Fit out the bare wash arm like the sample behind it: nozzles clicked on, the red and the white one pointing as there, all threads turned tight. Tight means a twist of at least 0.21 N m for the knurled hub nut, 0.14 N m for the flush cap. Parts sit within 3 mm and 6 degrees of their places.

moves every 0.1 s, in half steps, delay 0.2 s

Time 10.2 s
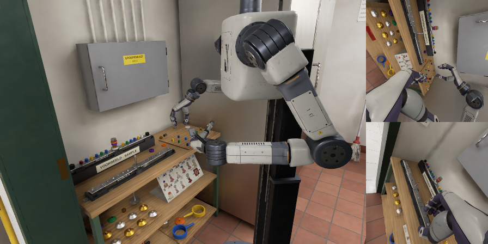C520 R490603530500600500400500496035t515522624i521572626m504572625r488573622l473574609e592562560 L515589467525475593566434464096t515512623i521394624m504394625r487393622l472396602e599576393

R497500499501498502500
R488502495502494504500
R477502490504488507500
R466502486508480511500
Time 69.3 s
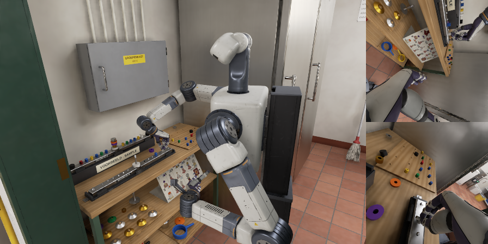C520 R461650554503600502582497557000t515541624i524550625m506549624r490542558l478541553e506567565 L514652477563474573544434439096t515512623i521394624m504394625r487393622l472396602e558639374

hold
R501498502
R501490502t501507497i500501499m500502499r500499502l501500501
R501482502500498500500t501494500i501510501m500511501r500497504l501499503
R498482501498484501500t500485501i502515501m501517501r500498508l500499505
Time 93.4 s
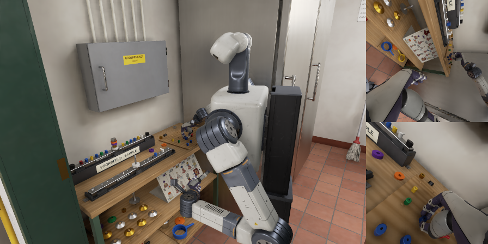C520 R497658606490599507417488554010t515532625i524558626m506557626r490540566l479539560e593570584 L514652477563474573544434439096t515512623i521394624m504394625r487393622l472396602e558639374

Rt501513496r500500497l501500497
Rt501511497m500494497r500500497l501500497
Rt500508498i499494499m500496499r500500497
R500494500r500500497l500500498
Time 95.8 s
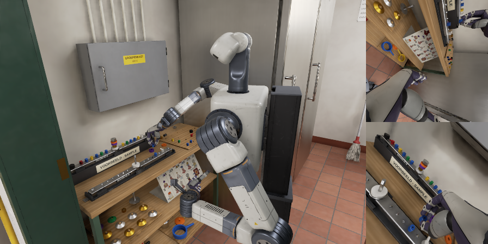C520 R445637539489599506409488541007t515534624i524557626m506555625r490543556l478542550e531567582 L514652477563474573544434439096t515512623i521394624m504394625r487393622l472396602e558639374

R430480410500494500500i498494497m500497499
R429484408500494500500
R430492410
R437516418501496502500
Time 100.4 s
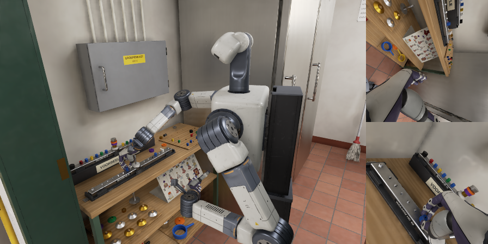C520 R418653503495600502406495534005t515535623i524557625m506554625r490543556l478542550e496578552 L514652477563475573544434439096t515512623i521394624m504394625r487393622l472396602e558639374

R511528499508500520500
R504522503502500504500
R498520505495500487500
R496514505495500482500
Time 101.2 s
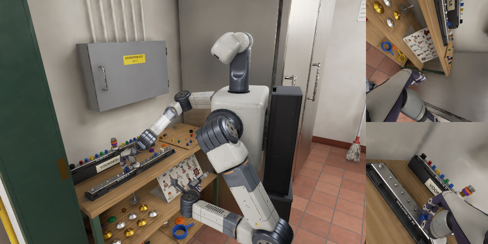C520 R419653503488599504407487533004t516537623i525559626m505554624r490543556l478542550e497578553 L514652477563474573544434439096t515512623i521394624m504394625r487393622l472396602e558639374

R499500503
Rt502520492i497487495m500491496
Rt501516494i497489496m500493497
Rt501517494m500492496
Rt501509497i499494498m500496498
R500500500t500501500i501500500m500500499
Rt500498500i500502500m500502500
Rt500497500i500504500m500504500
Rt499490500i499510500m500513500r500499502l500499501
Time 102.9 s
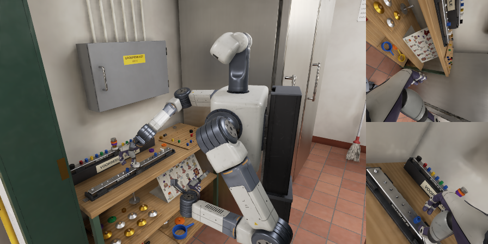C520 R421644505489599505410488541032t515523624i524571626m506571626r490540562l478539558e498572556 L514652477563474573544434439096t515512623i521394624m504394625r487393622l472396602e558639374

R541470539500540500500r500500502
R541488539500540500500r500500502
R541498539500540500500
R539504540499540498500
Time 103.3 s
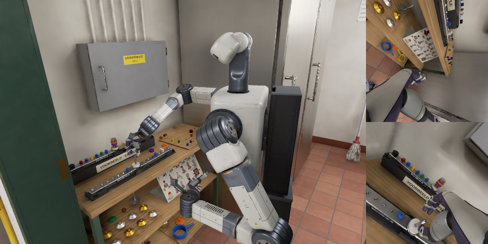C520 R429636513490599508424487564032t515523624i524571626m506571626r490540565l478539559e500569559 L514652477563474573544434439096t515512623i521394624m504394625r487393622l472396602e558639374

R539506540499540498500
R539506540502540499500
R541506539502542499500
R541504539500540500500e505490506
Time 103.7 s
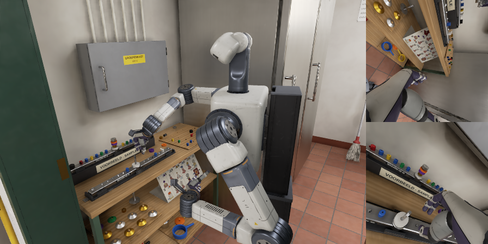C520 R437636522493599510445488583032t515523624i524571626m506571626r490540566l478539559e502571561 L514652477563474573544434439096t515512623i521394624m504394625r487393622l472396602e558639374

R539504540500540500500e503472505
R540504542500540500500e504462503
R539504540501540497500e504460503
R539504540499540498500e503460501 Le500496500
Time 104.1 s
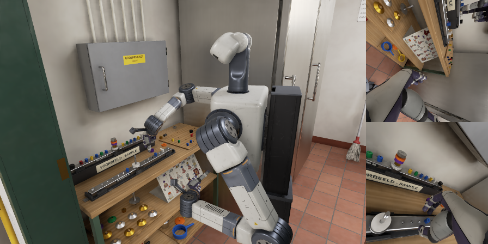C520 R445637530495599512471488595032t515523624i524571626m506571626r490540566l478539559e503567563 L514652477563474573544434439096t515512623i521394624m504394625r487393622l472396602e558639374

R539504540500540500500e507466505
R539502540500540500500e506470503
R539506540501540497500e511476508
R539502540499540498500e516488514
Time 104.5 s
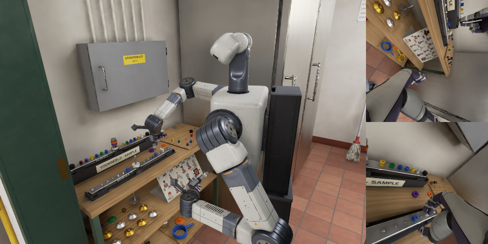C520 R454638538499599512500488599032t515523624i524571626m506571626r490540566l478539559e505560563 L514652477563474573544434439096t515512623i521394624m504394625r487393622l472396602e558639374

R539504540500540500500
R539504540500540500500
R540506542500540500500e520494517
R540504542500540500500e518484513
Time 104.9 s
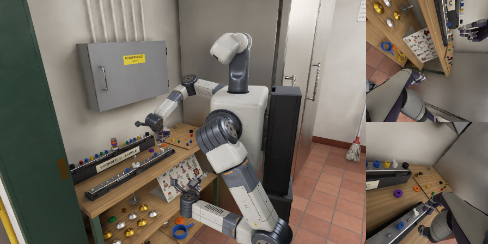C520 R462639547503599512528488595032t515523624i524571626m506571626r490540566l478539559e509559567 L514652477563474573544434439096t515512623i521394624m504394625r487393622l472396602e558639374

R539504540500540500500
R541504539499540498500
R539506540499540498500
R539506540500540500500
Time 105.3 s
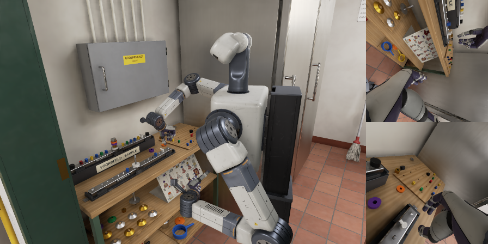C520 R471640555506599510554488583032t515523624i524571626m506571626r490540566l478539559e514558571 L514652477563474573544434439096t515512623i521394624m504394625r487393622l472396602e558639374

R540508542500540500500
R540508542500540500500
R540508542500540500500
R537508537500536500500
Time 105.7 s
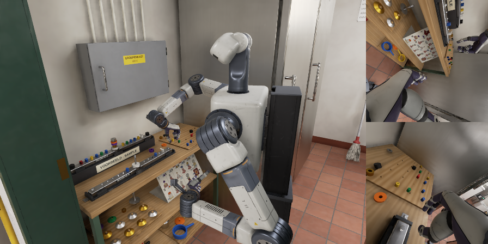C520 R480641565509599507578489562032t515523624i524571626m506571626r490540566l478539559e521560576 L514652477563474573544434439096t515512623i521394624m504394625r487393622l472396602e558639374

R532508531500530500500
R523506522500522500500
hold
hold
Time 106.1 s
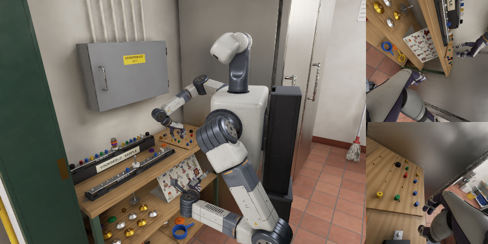C520 R486643571510599505589489544032t515523624i524571626m506571626r490540566l478539559e527562580 L514652477563475573544434439096t515512623i521394624m504394625r487393622l472396602e558639374

hold
hold
B500499501
B498495511
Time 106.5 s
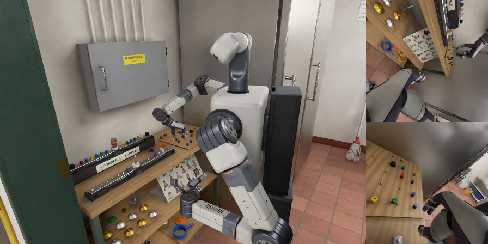C520 R487643572510599505590489542032t515523624i524571626m506571626r490540566l478539559e527562580 L514652477563474573544434439096t515512623i521394624m504394625r487393622l472396602e558639374

B496487528
B494478544
B491474553
B490475553
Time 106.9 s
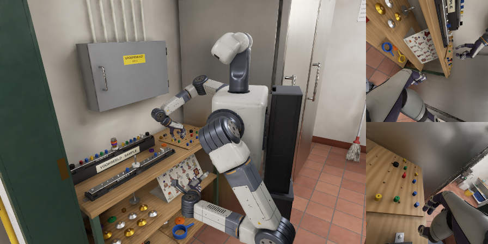C520 R482643570510599506588488547032t515523624i524571626m506571626r490540566l478539559e521562581 L514652477559474577547434442096t515512623i521394624m504394625r487393622l472396602e567639378

B491480544
B494488527
hold
hold
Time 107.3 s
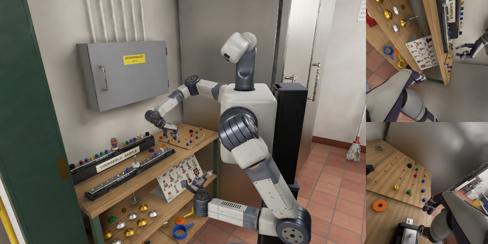C520 R473643566509599507580489559032t515523624i524571626m506571626r490540566l478539559e510562582 L518652479547475585555434450096t515512623i521394624m504394625r487393622l472396602e583639387

hold
hold
R501500502
hold
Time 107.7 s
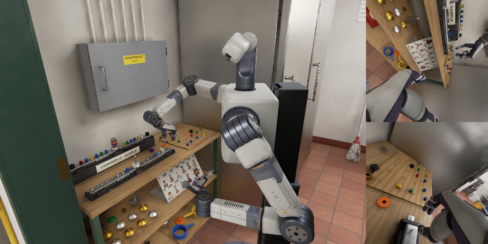C520 R472643566509599507579489560032t515523624i524571626m506571626r490540566l478539559e510562582 L518652478546474585555434450096t515512623i521394624m504394625r487393622l472396602e583639387

hold
hold
R512498519500516500500
R525496539500532500500
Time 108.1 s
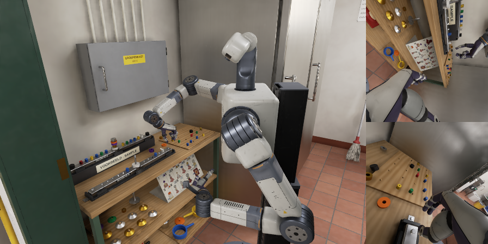C520 R472643566509599507579489560032t515523624i524571626m506571626r490540566l478539559e510562582 L518652479546474585555434450096t515512623i521394624m504394625r487393622l472396602e583639387

R531496551500540500500
R533498550500540500500
R532500549500540500500
R530500548500540500500
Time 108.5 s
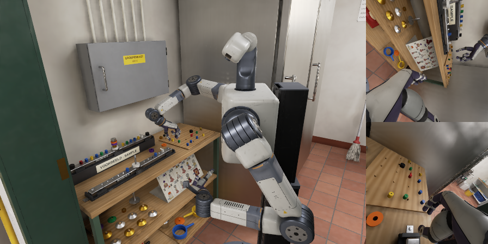C520 R478642575510599505592489538032t515523624i524571626m506571626r490540566l478539559e517563587 L518652479546475585555434450096t515512623i521394624m504394625r487393622l472396602e583639387

R530500548500540500500
R530502550500540500500
R532504549500540500500
R532506549500540500500
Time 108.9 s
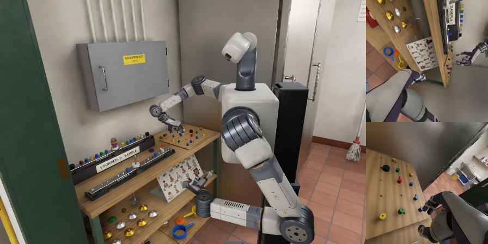C520 R484643585511599502599489510032t515523624i524571626m506571626r490540566l478539559e525565592 L518652479546474585555434450096t515512623i521394624m504394625r487393622l472396602e583639387

R530506548500540500500
R530508548500540500500
R530510548500538500500
R532510549500540500500
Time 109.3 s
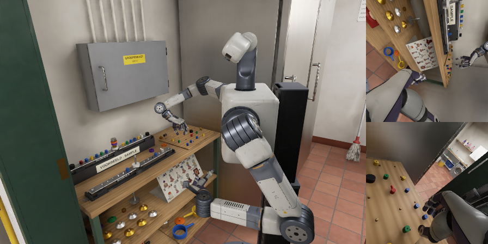C520 R490644594511599498598489482032t515523624i524571626m506571626r490540566l478539559e532566595 L518652479546474585555434450096t515512623i521394624m504394625r487393622l472396602e583639387

R532512549500540500500
R532512549500540500500e523504509
R530514550500538500500
R530514548500538500500
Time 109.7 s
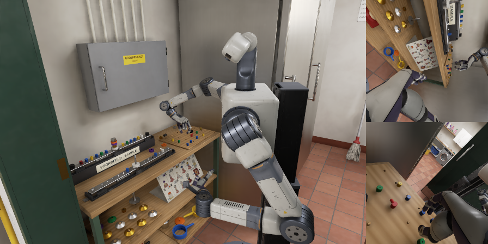C520 R497646604510599495588488454032t515523624i524571626m506571626r490540566l478539559e538568597 L518652479546474585555434450096t515512623i521394624m504394625r487393622l472396602e583639387

R531516547500540500500
R532518549500540500500
R531518547500538500500
R526516541500534500500
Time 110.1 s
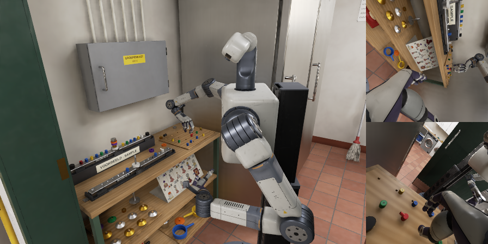C520 R503650614509599492572488431032t515523624i524571626m506571626r490540566l478539559e541571598 L518652479546474585555434450096t515512623i521394624m504394625r487393622l472396602e583639387

R516510526500520500500
hold
hold
R499500498502500499500
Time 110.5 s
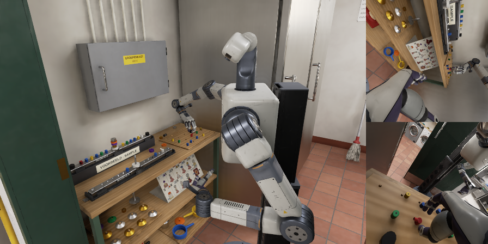C520 R507652620507599490560488421032t515523624i524571626m506571626r490540566l478539559e541573598 L518652479546475585555434450096t515512623i521394624m504394625r487393622l472396602e583639387

hold
hold
R502516499500498500500t500505500i500494500m500495500
R504530498500496500500
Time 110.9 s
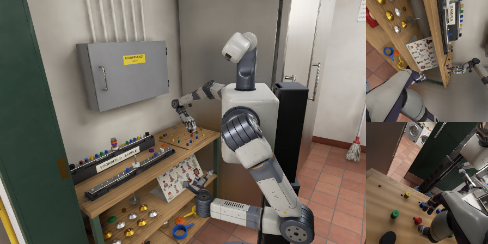C520 R507652620507599491560488421032t515523624i524571626m506571626r490540566l478539559e541573598 L518652479546474585555434450096t515512623i521394624m504394625r487393622l472396602e583639387

R502532499500494500500t500505500i500494500m500495500
R500522500t500505500i500494500m500494500
R500512500t500504500i500494500m500494500
R500504500500498500500t500504500i500494500m500494500
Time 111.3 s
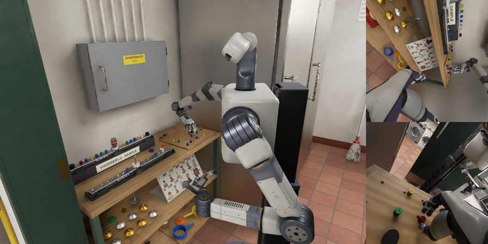C520 R507658620508599491562488423017t515530624i524562626m506563626r490540566l478539559e539576597 L518652479546474585555434450096t515512623i521394624m504394625r487393622l472396602e583639387

R500502500t500504500i500494500m500494500
Rt500505500i500494500m500494500
Rt500500499i500498500m500497500
Rt501506498i499496498m500497498
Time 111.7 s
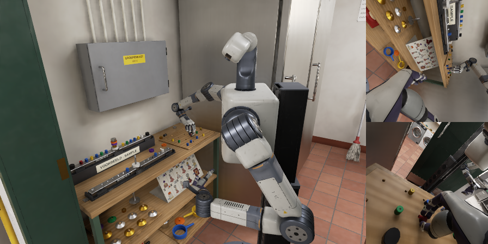C520 R507658620508599491563488423009t515533625i525557627m506557626r490540566l478539559e539576597 L518652478546474585555434450096t515512623i521394624m504394625r487393622l472396602e583639387

Rt501512496i498494497m500495497r500500497l501500498
Rt502516495i498493497m500494496
Rr500500497l501501497
Rm499494497r500500497
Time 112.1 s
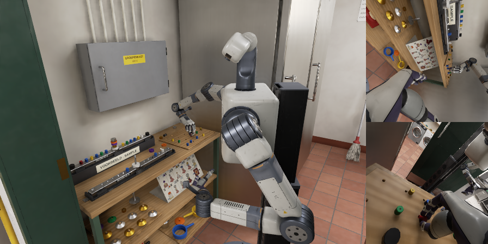C520 R507658620508599491563488423008t515533624i524556626m507557625r490540564l479539558e539576597 L518652479546474585555434450096t515512623i521394624m504394625r487393622l472396602e583639387

Ri498493497r500500497l501500498
Rr500500497l500500498
hold
R500494500t501514496r500500497l500500498
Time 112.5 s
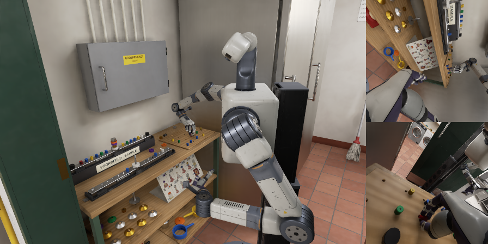C520 R507658620508599491563488423007t515534624i524556625m506557625r490540560l479540555e539576597 L518652479546474585555434450096t515512623i521394624m504394625r487393622l472396602e583639387

R500482500
R495472496500496500500r500501498l500501498
R487470489500486500500
R479474482500476500500
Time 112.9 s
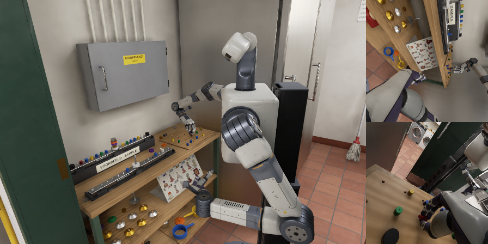C520 R507655620508599491564488424007t515534624i524557625m506557625r491540558l479540553e540575597 L518652479546474585555434450096t515512623i521394624m504394625r487393622l472396602e583639387

R473478474500468500500r499501499l500501499
R467484468500462500500
R467488468500460500500e477484494
R467490468499460498500r500501499e475482491
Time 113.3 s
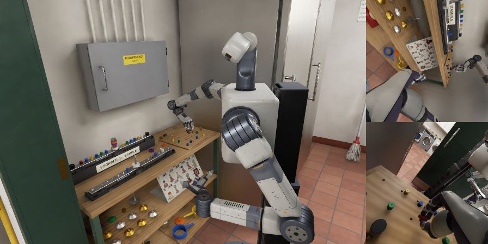C520 R502650615509599493578488439007t515534624i524557625m506557625r490542557l478541552e539571597 L518652479546474585555434450096t515512623i521394624m504394625r487393622l472396602e583639387

R467492468499460498500
R467494468500460500500
R467494468498460501500
R467494468500462500500
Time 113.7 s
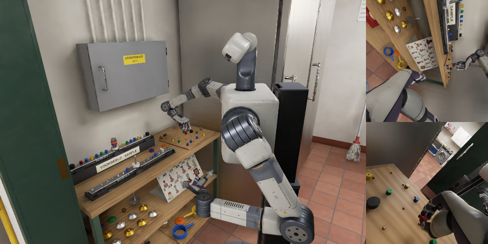C520 R495648608511599496593488464007t515534624i524557625m506557625r490542556l478542551e533569595 L518652479546474585555434450096t515512623i521394624m504394625r487393622l472396602e583639387

R466494466500462500500
R467494468500460500500
R467494468500460500500
R467494468500460500500
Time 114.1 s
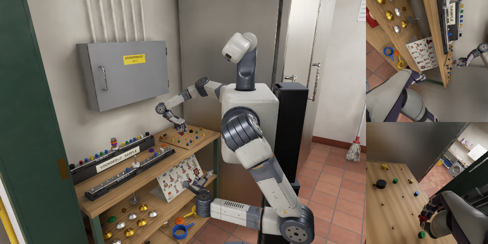C520 R488647601512599499599488492007t515534624i524557625m506557625r490542556l478542551e528567593 L518652479546474585555434450096t515512623i521394624m504394625r487393622l472396602e583639387

R467494468500460500500
R467494468500460500500
R467494468500460500500
R467494468500462500500
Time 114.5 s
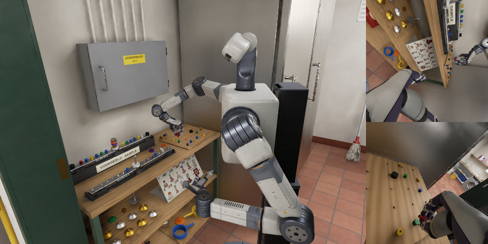C520 R481646595512599503597488520007t515534624i524557625m506557625r490542556l478542551e523566591 L518652479546474585555434450096t515512623i521394624m504394625r487393622l472396602e583639387

R469494467500462500500e471486484
R469494467500460500500
R467494468500460500500
R468494469500460500500
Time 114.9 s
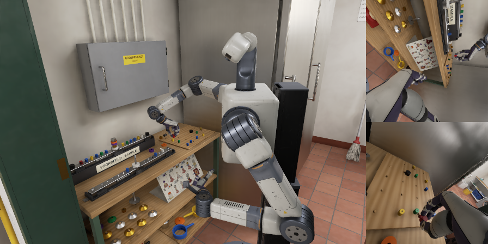C520 R475645588510599506587488547007t515534624i524557625m506557625r490542556l478542551e517563587 L518652479546474585555434450096t515512623i521394624m504394625r487393622l472396602e583639387

R468496469500460500500
R469496467500460500500
R469494467500460500500
R468494469500462500500
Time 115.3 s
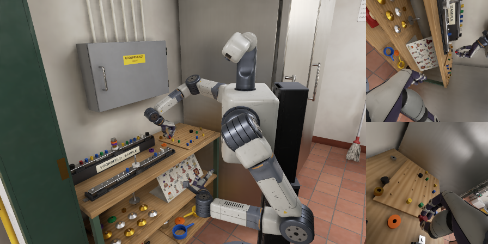C520 R468644581509599509570488570007t515534624i524557625m506557625r490542556l478542551e513561584 L518652479546474585555434450096t515512623i521394624m504394625r487393622l472396602e583639387

R467494468500460500500
R467496468500460500500
R470496468500460500500
R470496468500462500500
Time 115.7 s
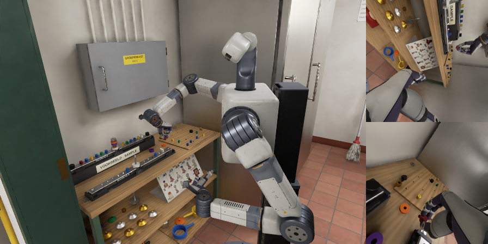C520 R461643575506599511548488587007t515534624i524557625m506557625r490542556l478542551e509560581 L518652479546474585555434450096t515512623i521394624m504394625r487393622l472396602e583639387

R467496468500460500500
R467496468500460500500
R468498469498460501500e489486488
R468498469498460501500
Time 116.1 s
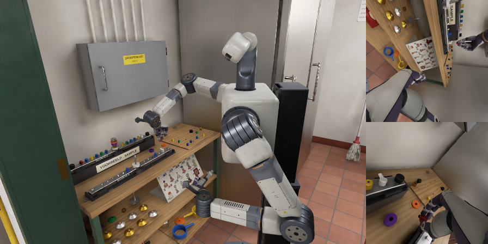C520 R455642568503599512521488597007t515534624i524557625m506557625r490542556l478542551e507558579 L518652479546474585555434450096t515512623i521394624m504394625r487393622l472396602e583639387

R470498468500460500500
R469496467501460502500
R469498467501460502500
R467498468500460500500e498510501
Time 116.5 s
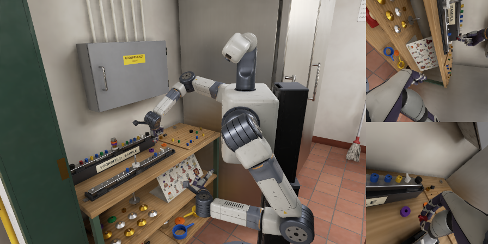C520 R448641561499599512493488599007t515534624i524557625m506557625r490542556l478542551e505555576 L518652479546474585555434450096t515512623i521394624m504394625r487393622l472396602e583639387

R468500469500462500500e499516503
R469500471500462500500
R468500469498460501500t500514495m500495498r500501500
R468498469498460501500
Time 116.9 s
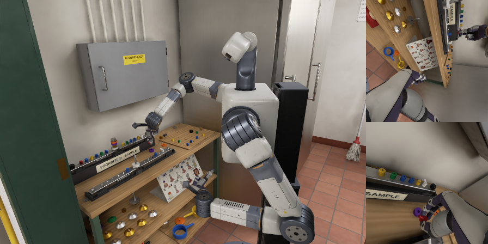C520 R441641555496599512465488593007t515534624i524557625m506557625r490542556l478542551e504557576 L518652479546475585555434450096t515512623i521394624m504394625r487393622l472396602e583639387

R470498468500460500500
R470498468500460500500
R468500469500460500500
R468500469500460500500
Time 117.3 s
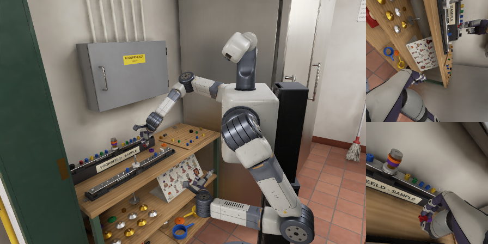C520 R435641548493599510440488579007t513535624i524556625m506557625r490543556l478542551e504556576 L518652479546474585555434450096t515512623i521394624m504394625r487393622l472396602e583639387

R468500469498460501500
R468500469499460503500
R468502469501460502500
R468502469500460500500
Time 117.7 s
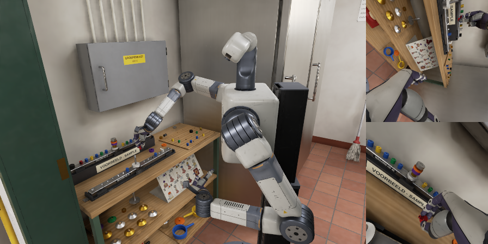C520 R428641541490599507420488559007t513535624i524556625m506557625r490543556l478542551e504556576 L518652479546474585555434450096t515512623i521394624m504394625r487393622l472396602e583639387

R468502469500462500500t503513496m500494497
R468502469498460501500
R467502468498460501500e498516501
R468502469500460500500e498518501
